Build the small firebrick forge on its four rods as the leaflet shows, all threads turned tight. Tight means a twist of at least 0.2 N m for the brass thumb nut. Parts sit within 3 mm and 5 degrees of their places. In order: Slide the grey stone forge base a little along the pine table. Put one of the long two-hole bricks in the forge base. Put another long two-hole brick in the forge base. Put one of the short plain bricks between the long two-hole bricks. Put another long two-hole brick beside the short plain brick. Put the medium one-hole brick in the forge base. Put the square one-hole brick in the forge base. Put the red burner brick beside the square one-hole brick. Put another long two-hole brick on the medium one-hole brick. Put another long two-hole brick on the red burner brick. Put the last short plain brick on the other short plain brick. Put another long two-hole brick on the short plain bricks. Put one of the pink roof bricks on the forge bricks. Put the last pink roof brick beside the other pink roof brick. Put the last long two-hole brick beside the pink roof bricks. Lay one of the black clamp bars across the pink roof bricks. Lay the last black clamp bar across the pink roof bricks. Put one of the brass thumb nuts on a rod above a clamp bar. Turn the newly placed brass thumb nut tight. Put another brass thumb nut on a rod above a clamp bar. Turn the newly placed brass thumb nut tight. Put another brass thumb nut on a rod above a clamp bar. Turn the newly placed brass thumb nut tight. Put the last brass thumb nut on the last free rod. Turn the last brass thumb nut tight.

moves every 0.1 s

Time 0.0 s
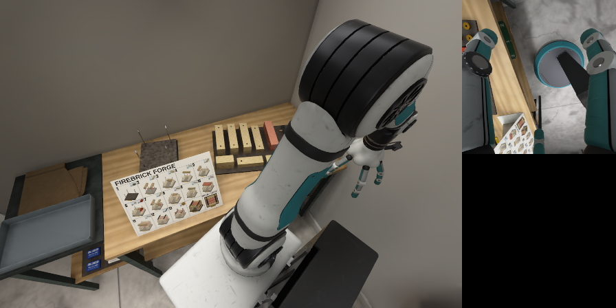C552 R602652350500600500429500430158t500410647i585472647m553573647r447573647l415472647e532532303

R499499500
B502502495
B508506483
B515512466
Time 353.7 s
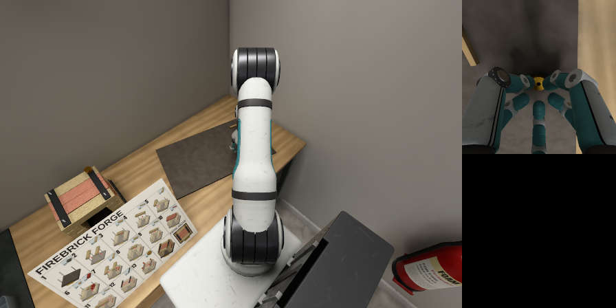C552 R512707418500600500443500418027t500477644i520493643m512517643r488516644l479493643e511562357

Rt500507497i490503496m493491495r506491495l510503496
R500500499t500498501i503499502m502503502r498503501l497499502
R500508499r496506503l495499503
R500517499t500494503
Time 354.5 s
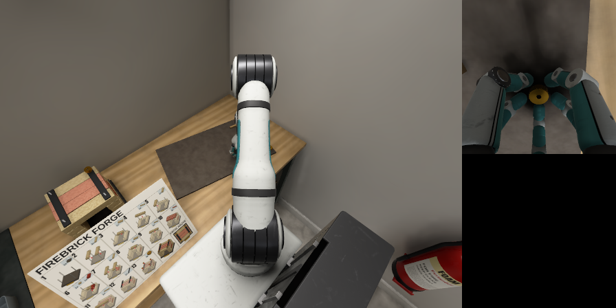C552 R512716418500600500443500418036t500474646i525492646m515521647r485521647l475492646e511568361

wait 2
Rt500503500i497501500m498497500r502497500l503501500
Rt500507500i496502500m497496500r503496500l506502500
Rt500505500i495502500m497496500r503496500l505501500
Rt500505500i495502500m497496500r503495500l505501500
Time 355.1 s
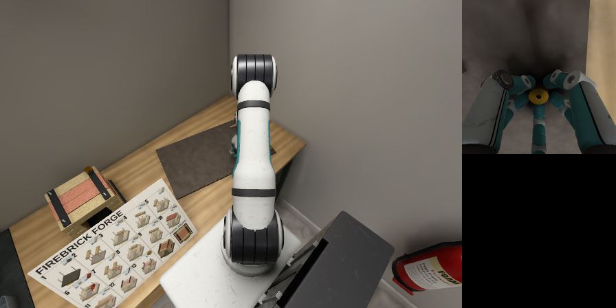C552 R512716418500600500443500418028t500479647i521493647m513518647r487518647l479493647e511568361

Rt500505500i495501500m497496500r503495500l505501500
Rt500501500i498500499m499498499r501498499l502501499
Rt500504498i493502496m495494496r505494496l508503496
Rt500509495i487504492m492489492r508489492l513504492
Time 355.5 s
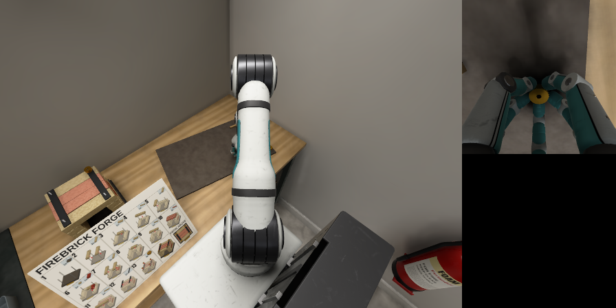C552 R512716418500600500443500418022t500481647i519494646m511515646r488516647l481494647e511568361

Rt500511494i484505491m490487491r510487491l516505491
Ri485505492m491488492
Rt500510494
Ri486504492
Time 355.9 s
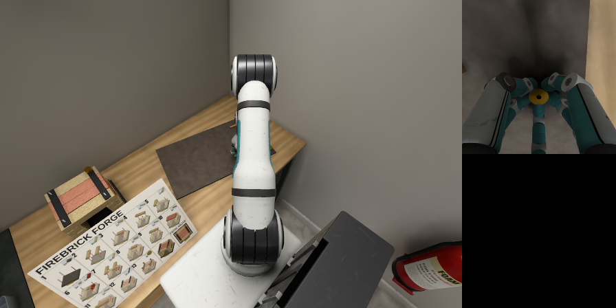C552 R512716418500600500443500418020t500482646i518495646m511514645r489515646l482495646e511568361

hold
hold
R493489495500498500500
R483479490500495500500
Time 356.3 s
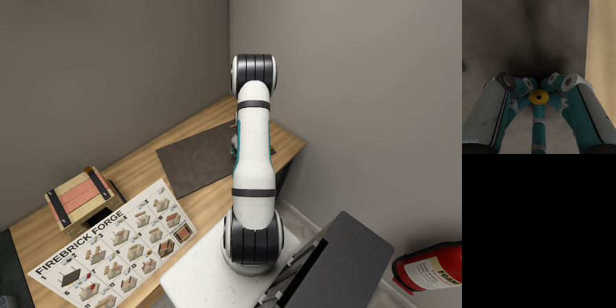C552 R511714417500600500444500417020t500482646i518495646m511514645r489515646l482495646e510567360

R470478482500490500500
R460482476500486500500i486503492r509489492l515503491
R454484474500485500500
R454485474500485500500
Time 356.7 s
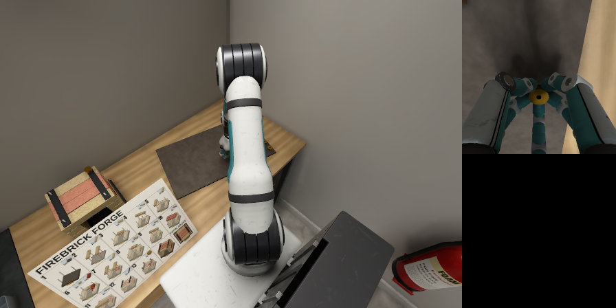C552 R498707410500600500457500410020t500482646i518495646m511514645r489515646l482495646e502558354

R455485473500485500500
R455485473500485500500
R454485473499485501500
R454485474499485501500
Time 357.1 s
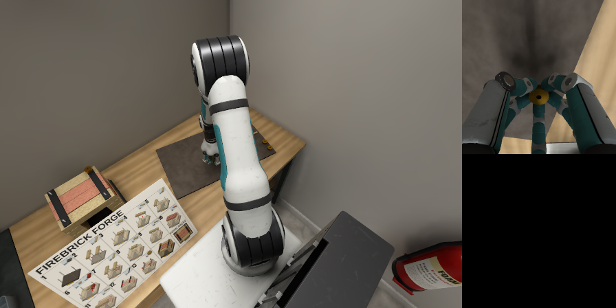C552 R478701399501600501478501402020t500482646i518495646m511514645r489514646l482494645e492552345

R455485474500485501500
R455485474500485500500m491490492l515502492
R455485474500484500500
R455485475499484501500
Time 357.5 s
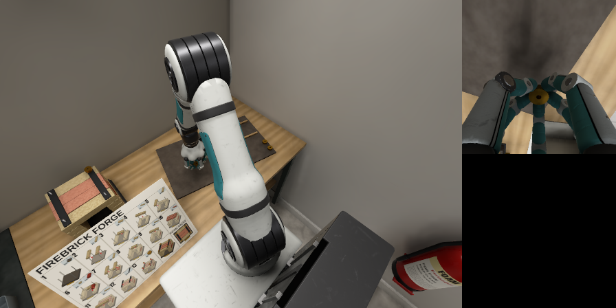C552 R458695389501600501501501400020t500482646i518495646m511514645r489514645l482494645e483547336

R455485474499485501500
R455484475500485501500
R455485474500485500500
R456485475499485500500
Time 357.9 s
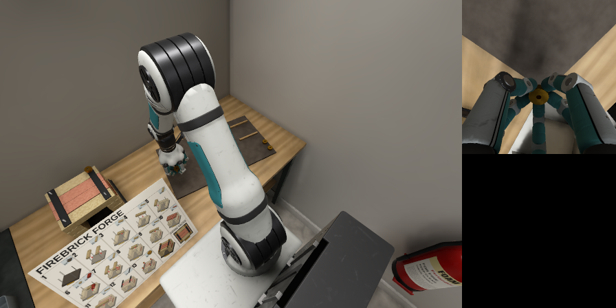C552 R436688376501600501526501404020t500482646i518495646m511514645r489514645l482494645e476545328

R456485475499485501500
R455485475500485501500
R455485474500485501500
R455485475499485500500
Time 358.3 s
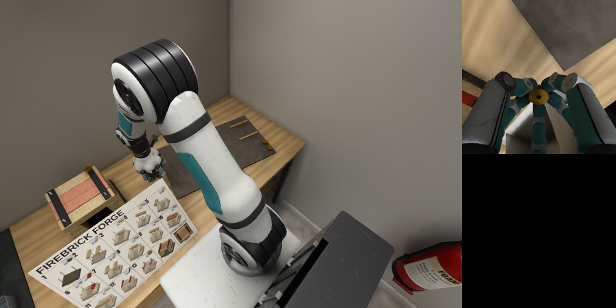C552 R416682366500600501547500412020t500482646i518495646m511514645r489514645l482494645e470545321

R456485475499485500500
R456485475500485501500
R456485475500485501500
R455485475500485501500
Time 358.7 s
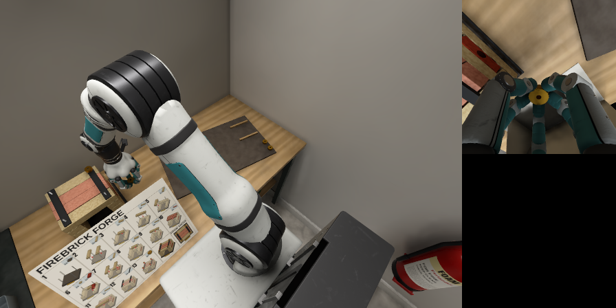C552 R397676355501600501566500425020t500482646i518495646m511514645r489514645l482494645e463546315

R455485475499485501500t500511494i485502492m491490493r509490493
R458486476499486500500
R468494481500489500500
R479502487500492501500
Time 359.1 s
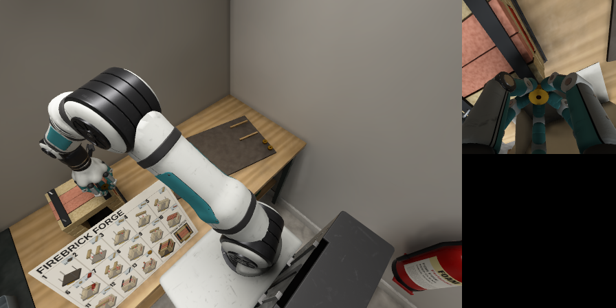C552 R379671345501600500580500440020t500482646i518494646m511514645r489514645l482494645e456550311

R491503494
hold
hold
hold
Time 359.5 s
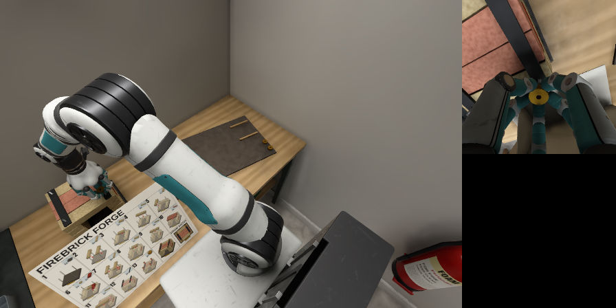C552 R376672344500600500582500442020t500482646i518494646m511514645r489514645l482494645e454552311

R501499500
hold
R502499501
hold
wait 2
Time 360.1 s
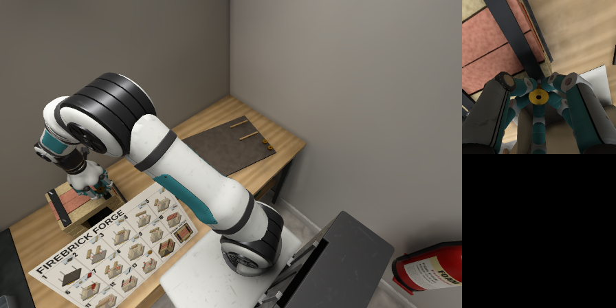C552 R376673344500600500582500442020t500482646i518494646m511514645r489514645l482494645e454552311

R501501501
R501503501
R501505501
R502504500
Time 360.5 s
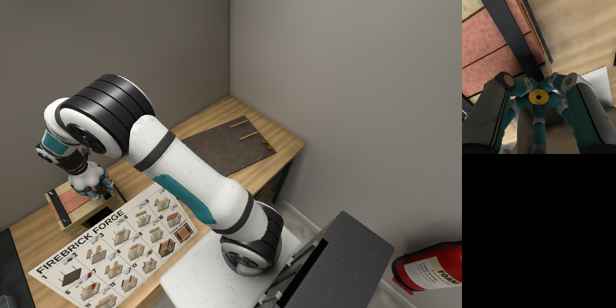C552 R376674344500600500582500442020t500482646i518494646m511514645r489514645l482494645e453552311

R502502500
hold
hold
R501502500i485503492m491491494
R501504500
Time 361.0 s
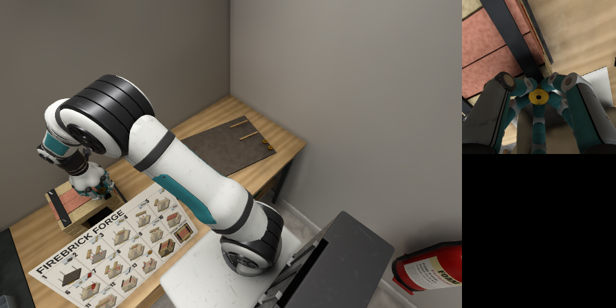C552 R376675344500600500582500442020t500482646i518494646m511514645r489514645l482494645e453553312

R502505500
R502505500
hold
hold
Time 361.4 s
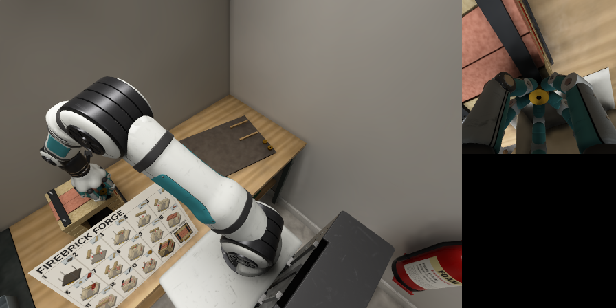C552 R376677344500600500582500442020t500482645i518494646m511515646r489515646l482494645e452554312

R501500500500522500500
R501500500500544500500
R501500500500553500500
R501500500500555500500
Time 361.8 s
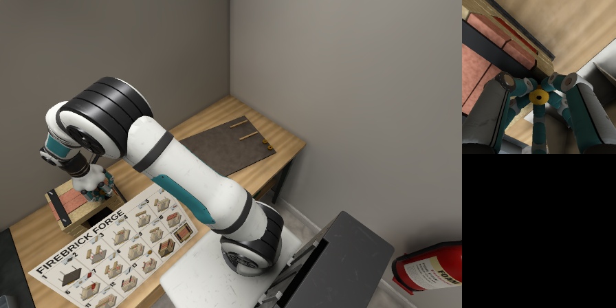C552 R376678344500600500552500415020t500482645i518494646m511515646r489515646l482494645e452554312

R501500500500555500500
R501500500500555500500
R501500500500555500500
R501500500500555500500m491490493r507490494l515501493
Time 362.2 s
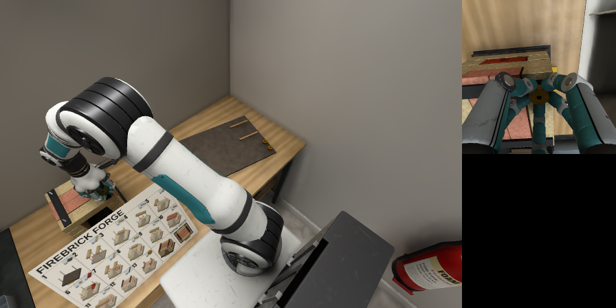C552 R376678344500600500475500403020t500482645i518494646m511514646r490515646l482494645e452554312

R501500500500555500500
R501500500500555500500
R501500500500554500500
R501500500500554500500
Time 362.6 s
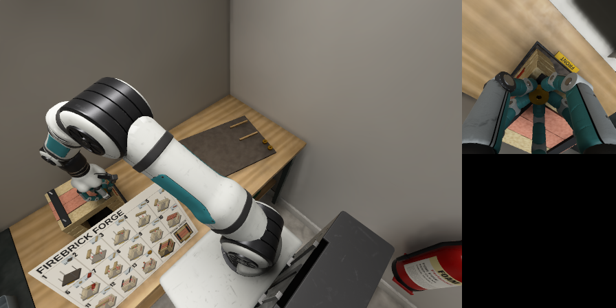C552 R376678344500600500409500459020t500482645i518494646m511514646r489515646l482494646e452554312

R501500500501555500500
R501500500501555500500
R501500500500555501500
R502500500500555501500
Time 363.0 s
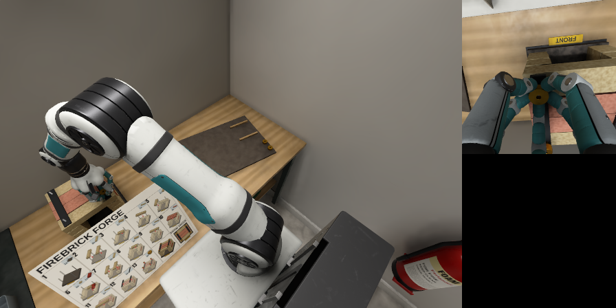C552 R376678344500600500407500536020t500482645i518494646m511514645r489514646l482494646e452554312

R502500500500555500500
R501500500500554500500i485504492l515503492
R501500500500554500500
R502500500500555501500
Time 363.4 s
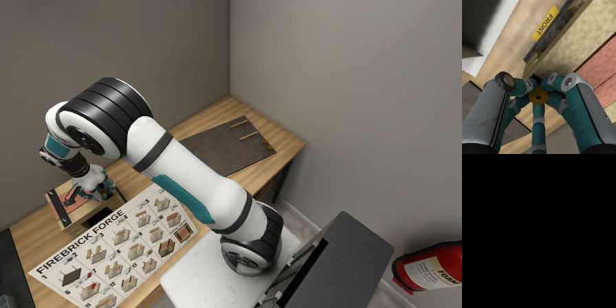C552 R376678344500600500460500592020t500482645i518494645m511514645r489515646l482494646e452554312

R502500500500555501500
R501500500500555500500
R501500500500555500500
R502500500500555500500
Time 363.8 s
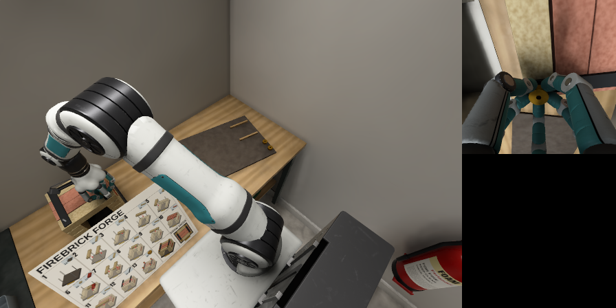C552 R376678344500600500529500596020t500482645i517495645m511514645r489515646l482494646e452554312

R502500500500555500500
R501500500500555500500
R501500500501555500500
R502500500501555500500
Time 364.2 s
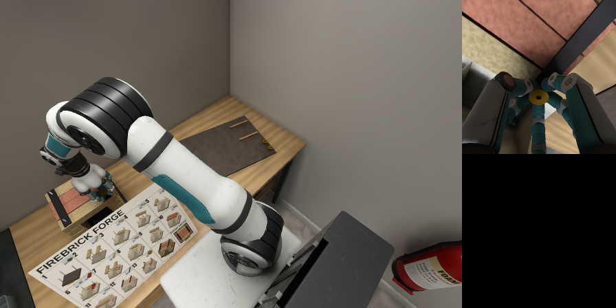C552 R376678344500600500593500537020t500482645i517495645m510514645r489515646l482494646e452554312

R502500500500554500500
R501500500500541500500
R501500500500520500500
hold
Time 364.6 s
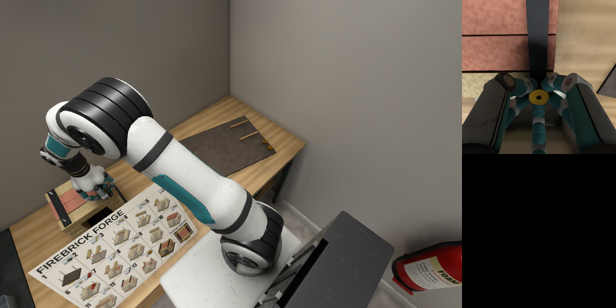C552 R376678344500600500598500481020t500482645i518495645m511515646r489515646l482494646e452554312

hold
Rt500508496i489502495m494493496r506493496l511502495
Rt500502499i497501499m498498499r502498499l503500499
R502500500500499500500t500499500i501500500m500501500r499500500l499500500
hold
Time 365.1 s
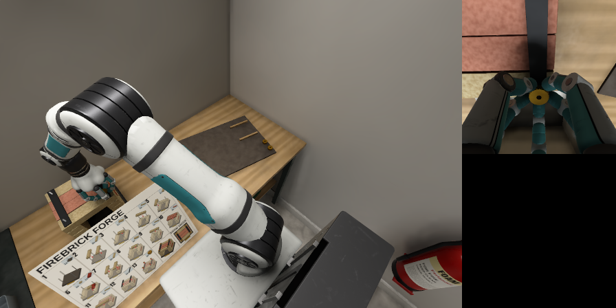C552 R376678344500600500598500482023t500481646i519495646m511516646r488516646l481494646e452554312

R502501500500499500500t500499500m500500499r500500499
R501500500500495500500t500499500i501499500m501501500r500501500l499499500
R501500500500476500500t500497500i503499500m502503500r498503500l497498500
R502499500500457501500t500496500i504498500m503504500r498504500l496498500
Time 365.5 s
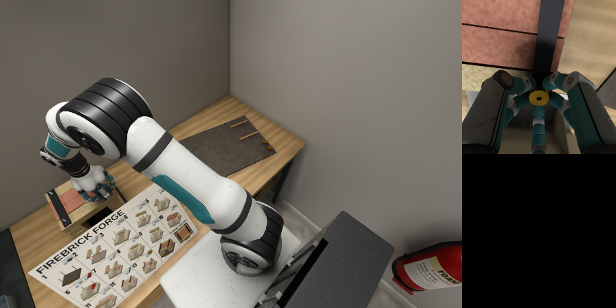C552 R376678344500600500600500505027t500479646i521494646m512518646r486518646l479493646e452554312

R502499500500448501500m502502500l497499500
R502498500500447500500t500498500m502502500
R501498500500446500500t500498500l499500500
R501498500500446500500i501499500r499501500
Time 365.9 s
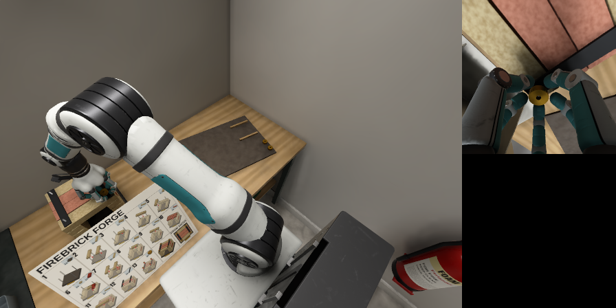C552 R376678344500600500567500575033t500476646i523493646m515520646r485520646l476492646e452554312

R501499500500446500500t500498501i501499501m501501501
R502499500500446500500
R502499500499446500500l499500501
R501498500499447500500
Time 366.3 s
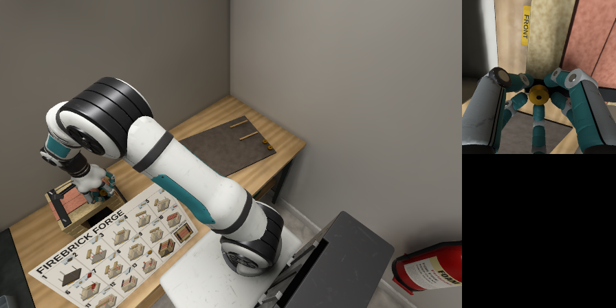C552 R376678344500600500493500600036t500474647i524492647m515521647r485521646l476492647e452554312

R501499500500447500500l499500500
R502499500500446500500
R502499500500446500500
R501498500500446500500
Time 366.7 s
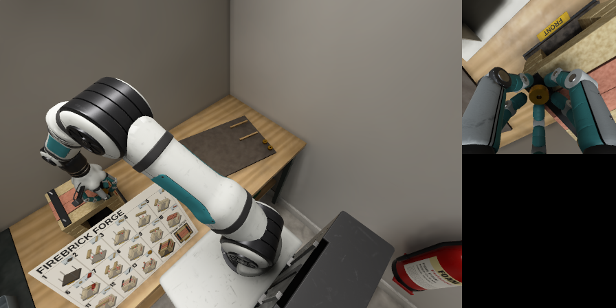C552 R376678344500600500431500573036t500474647i524492647m515521647r485521646l475492646e452554312

R501499500500446500500
R501499500500446500500
R502499500499447500500
R502498500499447500500
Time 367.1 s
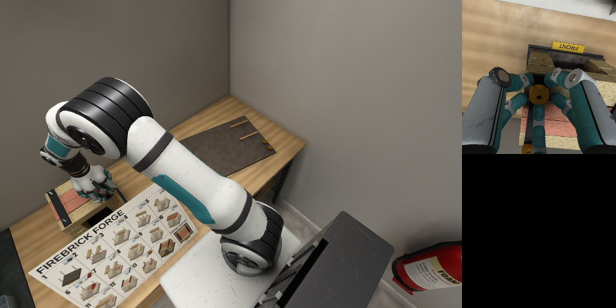C552 R376678344500600500400500492036t500474647i524492647m515521647r485521646l475492646e452554312

R502498500500446500500
R501499500500446500500
R501499500500446500500
R501499500500446500500
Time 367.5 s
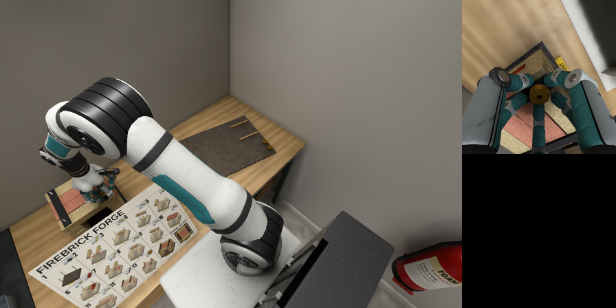C552 R376678344500600500436500423036t500474647i524492647m515521647r485521646l475492646e452554312

R502498500500446500500
R502498500500446500500
R502499500500446501500
R502499500499447500500
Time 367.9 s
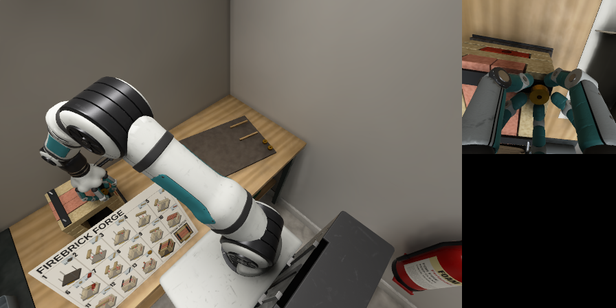C552 R377678344500600500510500400036t500474647i524492647m515521647r485521646l475492646e452554312

R501499500500447500500
R501499500500446500500
R502499499500446500500
R502498500500460500500
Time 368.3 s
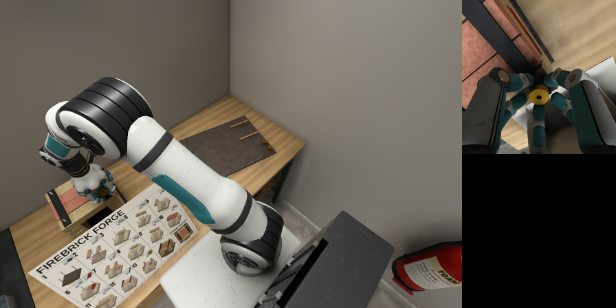C552 R377677344500600500576500435036t500474647i524492647m515521647r485521646l475492646e452554312

R501498500500481501500
hold
hold
Ri499501500r500501500
Rt500504500i496502500m497497500r502498500l503501500
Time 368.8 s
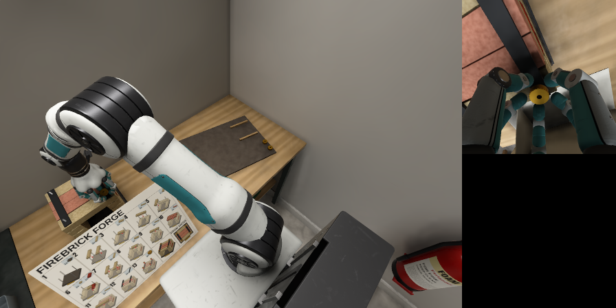C552 R376677344500600500582500443036t500474647i524492647m515521647r485521646l475492646e452554312

R502499500500501500500t500505500i495502500m497496500r504495501l506502501
Rt500505500i495502500m497496500r505493501l504501501
Rt500505500i494502500m497495500r503496500l505501500
R501499500500501500500t500502500i498501499m499499499l502501499
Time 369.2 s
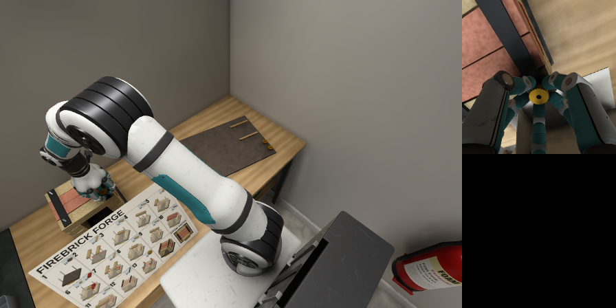C552 R376677344500600500581500442025t500479647i519494647m512517647r488516648l480493647e452554312

R501499500500506500500t500504497i493502496m496495496r504494495l508502496
R501499500500524500500t500508495i489503493m493491493r508489492l512504493
R501499500500542500500t500510494i486505492m491488492r509486491l514504492
R501498500500551500500i486505492l514504492
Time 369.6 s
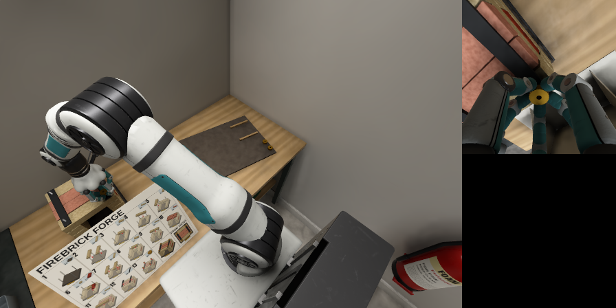C552 R376678344500600500558500418021t500481645i517494646m511515645r490516646l483495645e452554312

R501498500500554500500i486506492r508486492
R501498500500554500500t500510495
R501498500500554501500
R501498500500554501500
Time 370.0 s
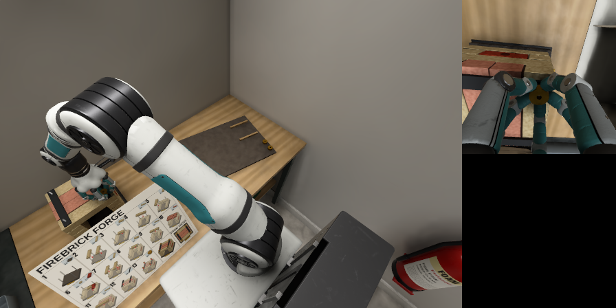C552 R376678344500600500493500400021t500481645i517494646m511515645r490516646l483495645e452554312

R501498500500554500500
R501498500500554500500
R501498500500554500500r507486491
R501498500500554500500
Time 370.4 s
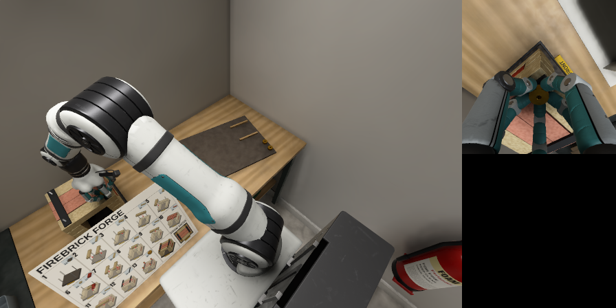C552 R376678344500600500418500443021t500481645i517494646m511515645r490516646l483494645e452554312

R501498500500554500500
R501498500500554500500
R501498500500554500500
R501498500500554500500i486507492r506486492
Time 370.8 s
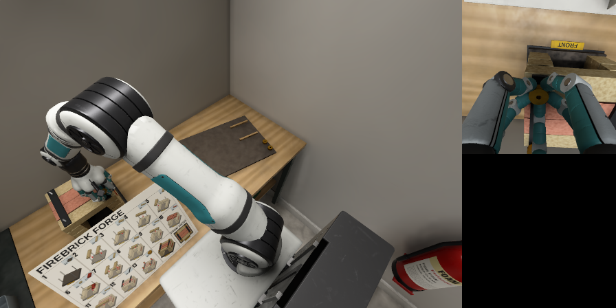C552 R376678344500600500402500519021t500481646i517494646m511514645r490515646l483494645e452554312

R501498500500554500500
R502498500500554500500
R502498501501553500500
R502498500501553500500
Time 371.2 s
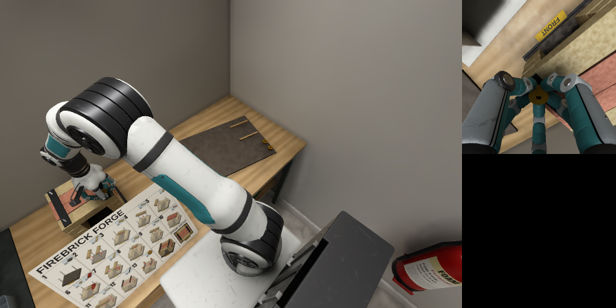C552 R376678344500600500445500583021t500481646i517494646m510515645r489515646l483494645e452554312

R502498500500554500500
R502498500500554501500
R502498500500554500500
R502498500500554500500m493489494l514506492
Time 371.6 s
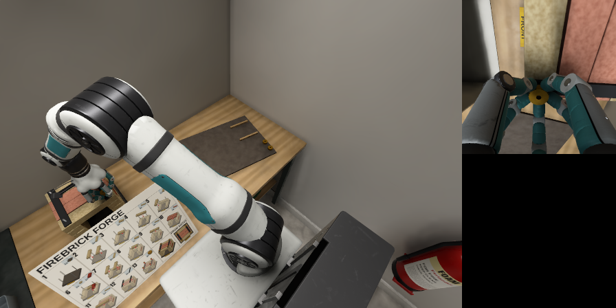C552 R377678344500600500520500598021t500481646i517495646m510515645r489515646l483494645e452554312

R502498500500554500500
R502498500501554500500
R501498500501554500500
R501498500500554500500
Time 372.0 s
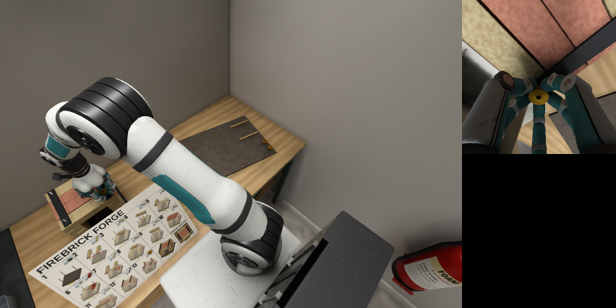C552 R377678344500600500584499554021t500481646i517494646m510515646r489515646l483494645e452554312

R502498500500554501500
R502498500500554501500
R501498500500540500500
R501498500500519500500
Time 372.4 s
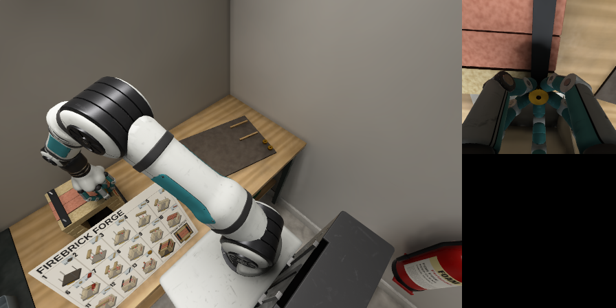C552 R377678344500600500599500485021t500481646i517494646m510515646r489515646l482495646e452554312

hold
hold
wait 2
R501497500i487507492r506485492
hold
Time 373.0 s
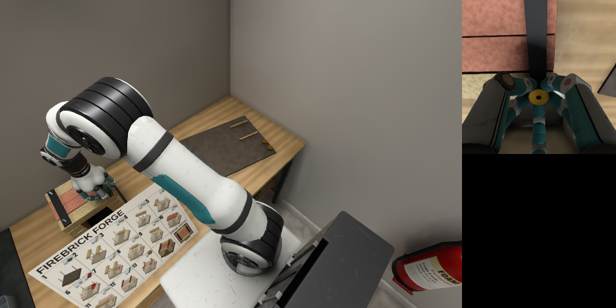C552 R376678344500600500598500481021t500481645i517495646m510515646r489515646l482495646e452554312

hold
Rt500507496i490505494m495492495r505489494l511504494
Rt500502499i497501499m499497499r502497499l503501499
R502497500500499500500t500499500i500499500m501500500r500501500l499500500
Ri501500500
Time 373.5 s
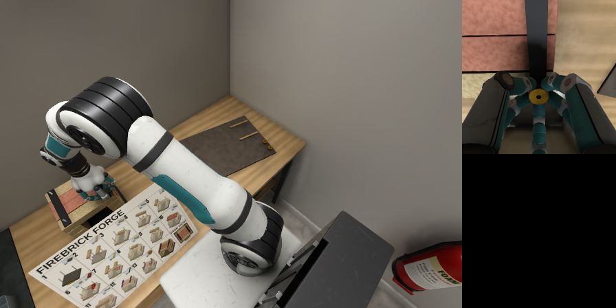C552 R376678344500600500598500482023t500480646i518494646m511516646r488516647l481494646e452554312

R502498500500499500500t500499499i501500499m500500499r499500499l499500499
R502498499500495500500m500501499r499500499
R501498499500477500500t500497500i503499500m502503500r498502500l497499500
R501499500500457500500t500496500i504499500m503504500r498503500l497499500
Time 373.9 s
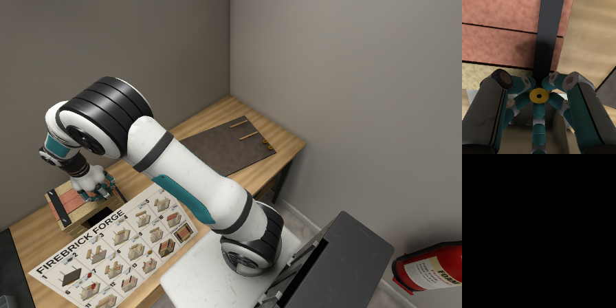C552 R376677344500600500600500505028t500478645i520494646m512518646r487518646l479494646e452554312

R502499500500448500500t500497500i503499500
R502499500500446500500t500499500i503499500l498499500
R502499500499446500500t500499500r499502500
R501499500499446500500t500499501i502499501m501501501l498499501
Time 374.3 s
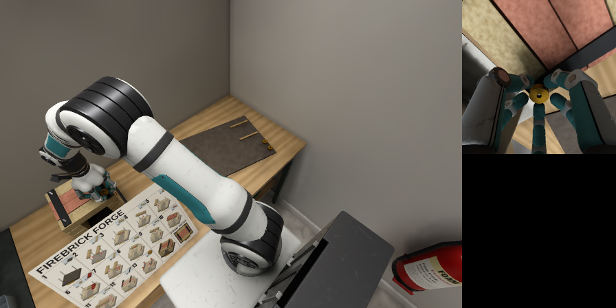C552 R376677344500600500574500568033t500476645i523493646m514520646r486520646l477493646e452554312

R501499500500447500500
R502499500500447500500t500499501
R502499500500446500500i501500500
R501499500500446500500
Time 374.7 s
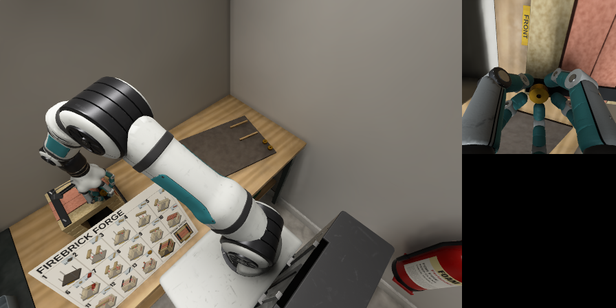C552 R376677344500600500504500600036t500474646i524492647m515521647r485521646l476492646e452554312

R501499500500446500500
R501499500499446500500
R502499500499446500500
R502499500500446500500
